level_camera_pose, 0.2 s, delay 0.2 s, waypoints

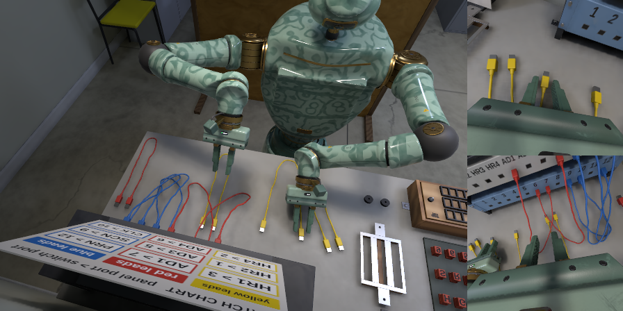R -43 626 392, -15 82 -55, -96 1 29, 25. L 188 785 282, -10 64 -76, -99 0 14, 27. Base. Camera 805, -1 82 57, 100 2 0
R489657348485582445404501529025 L547696320490564424401500514027 B500500500

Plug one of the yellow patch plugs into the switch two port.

L547698320489564424401500514027
